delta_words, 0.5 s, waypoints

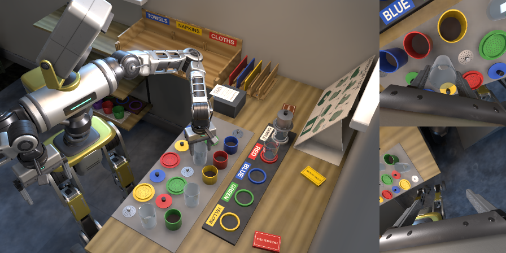R -402 860 593, 0 100 0, -72 0 -69, 110. L 22 1129 947, 0 100 0, -94 0 -34, 60. Base. Camera 1209, -1 73 69, 100 2 0

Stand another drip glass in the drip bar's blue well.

R right 0 L right 5 up 33 near 2 close 7 B500500500
